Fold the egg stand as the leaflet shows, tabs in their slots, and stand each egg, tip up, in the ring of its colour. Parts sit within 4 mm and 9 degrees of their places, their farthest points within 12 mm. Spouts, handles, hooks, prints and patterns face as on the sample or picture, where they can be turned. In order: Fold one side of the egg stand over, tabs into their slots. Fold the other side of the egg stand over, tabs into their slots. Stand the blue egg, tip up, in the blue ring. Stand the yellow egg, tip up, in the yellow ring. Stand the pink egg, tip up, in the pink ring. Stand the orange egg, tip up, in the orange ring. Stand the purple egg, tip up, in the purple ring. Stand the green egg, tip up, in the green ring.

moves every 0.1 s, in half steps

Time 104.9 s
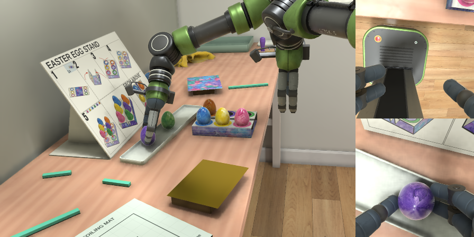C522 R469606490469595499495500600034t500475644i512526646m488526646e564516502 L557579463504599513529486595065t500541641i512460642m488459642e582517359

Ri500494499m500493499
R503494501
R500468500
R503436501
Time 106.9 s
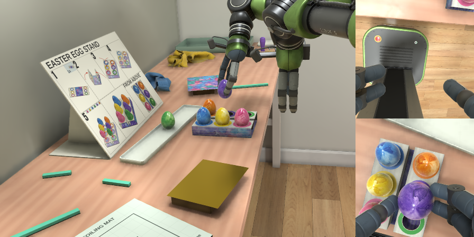C522 R526586518469595498495500600034t500474645i512525646m488526646e615524492 L558579463504599513529486595065t500541641i512460642m488459642e582517359

hold
hold
hold
R501526502
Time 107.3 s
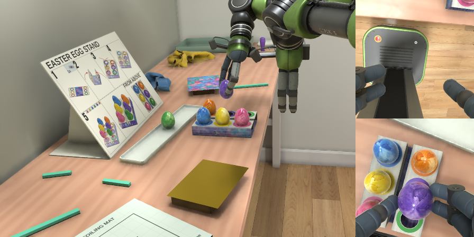C522 R527586518469595499495500600034t500474645i512525646m488526646e616524491 L557579463504599513529486595065t500541641i512460642m488459642e582517359

R501552502
R501568502
R500564500
R502548499
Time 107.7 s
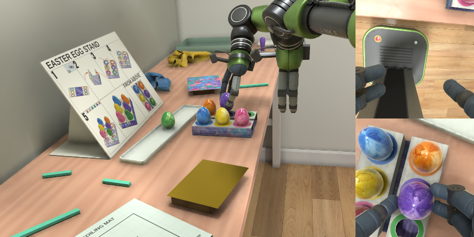C522 R527597518469595499495500600034t500474645i512525646m488526646e614524492 L557579463504599513529486595065t500541641i512460642m488459642e582517359

R502532499
R502520499
R500514500t500505499i500496499m500495499
Rt500502500i500499500m500498500
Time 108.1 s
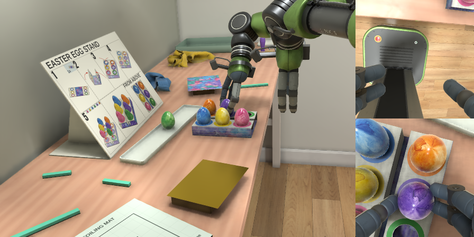C522 R527601518469595499495500600034t500474645i512525646m488526646e613524493 L557579463504599513529486595065t500541641i512460642m488459642e582517359

Rt500499500i500501500m500501500
Rt500498500i500502500m500502500
Rt500497500i500504500m500504500
Rt500496500i500505500m500504500
R502500499i500504500
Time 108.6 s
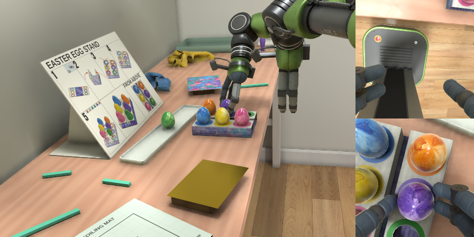C522 R526601519469595499495500600042t500470645i512530646m488530646e613524493 L557579463504599513529486595065t500541641i512460642m488459642e582517359

Rt500497500m500503500
Rt500498500
hold
Rt500499500
Ri500501500
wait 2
R500470500
R499440498t500495500i500504500m500504500
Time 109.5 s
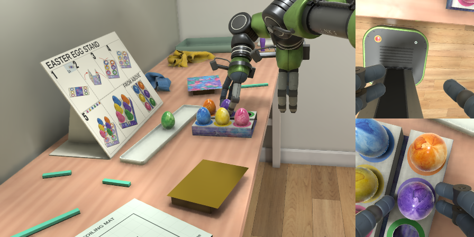C522 R527601518469595499495500600047t500468645i512532646m488532646e613524493 L557579463504599513529486595065t500541641i512460642m488459642e582517359

R493416498
R482416497
R446432496
R410456493
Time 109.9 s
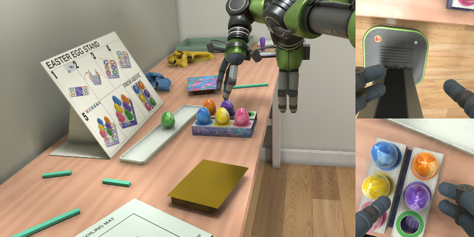C522 R523587518469595499495499600055t500463645i512535646m488535646e613524493 L558579463504599513529486595065t500541641i512460642m488459642e582517359

R382480491
R374498492
R374514492
R377526491
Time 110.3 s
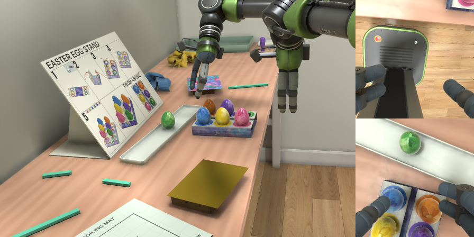C522 R502585517470595499495499600055t500463645i512535646m488535646e597525501 L557579463504599513529486595065t500541641i512460642m488459642e582517359

R383538489
R394544490
R426534492
hold
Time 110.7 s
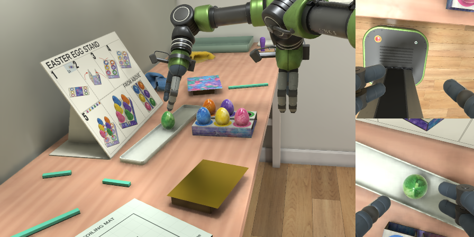C522 R483592515470595499495500600055t500463645i512535646m488535646e579522507 L557579463504599513529486595065t500541641i512460642m488459642e582517359

hold
hold
hold
hold
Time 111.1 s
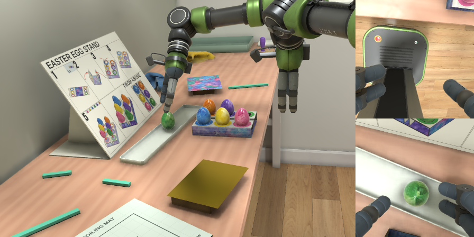C522 R482593515469595499495500600055t500463645i512535646m488535646e578521507 L557579463504599513529486595065t500541641i512460642m488459642e582517359

hold
R500524500
R502546499498498501500
R502556499
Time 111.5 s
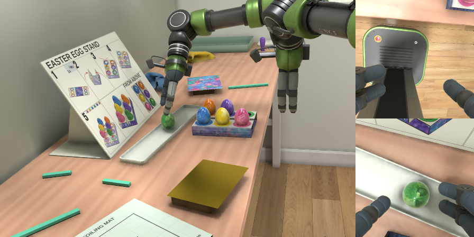C522 R482597515470595499495500600055t500463645i512535646m488535646e577521507 L557579463504599513529486595065t500541641i512460642m488459642e582517359

R502548499t500504500i500496500m500496500
R500538500t500512500i500489500m500488500
R502532499i500488500
R502520499t500501500i500499500m500499500
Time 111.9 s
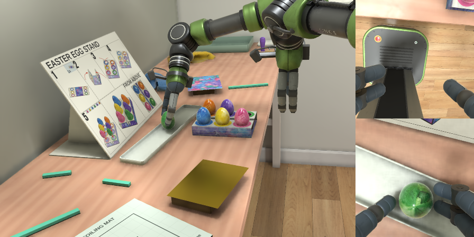C522 R482604515469595498494500600039t500472645i512528646m488527647e574520509 L557579463504599513529486595065t500541641i512460642m488459642e582517359

Rt500504499i500497499m500497499
Rt500507499i500495499m500495499
Rt500510498i500493499m500492499
hold
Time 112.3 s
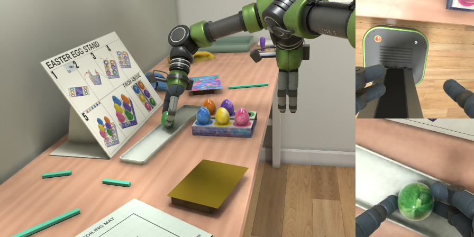C522 R482606515469595498494500600035t500474645i512525646m488526646e574520509 L557579463504599513529486595065t500541641i512460642m488459642e582517359

Ri500494499m500493498
Rt500507498
R502494499
R502466499i500494499
